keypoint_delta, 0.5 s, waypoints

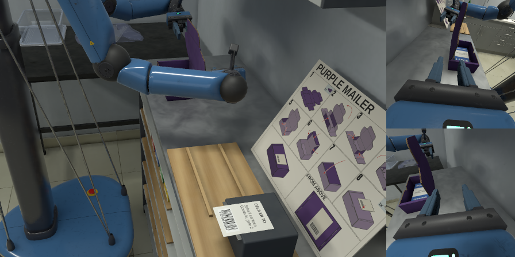R 121 506 1101, 0 24 97, 99 -12 3, 54. L -12 512 1436, 25 26 -93, -97 3 -25, 36. Base. Camera 637, 2 55 84, 100 -4 0

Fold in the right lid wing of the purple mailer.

R491500536500499499500499499 L510500425502504501502494500 B500500500
